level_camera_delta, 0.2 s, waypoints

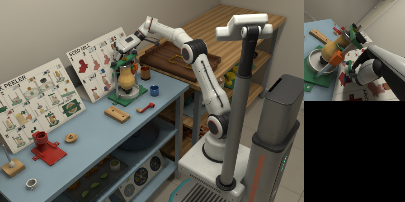R -211 865 1513, -37 93 -5, -72 -32 -61, 5, tips 22 48 176, 23 85 178, 10 64 90, -14 61 80, -31 60 72. Base. Camera 985, -2 59 80, 100 4 0

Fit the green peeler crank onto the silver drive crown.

R502480509500500500495t503516495i502484495m500500500r500500500l501500500 B500500500
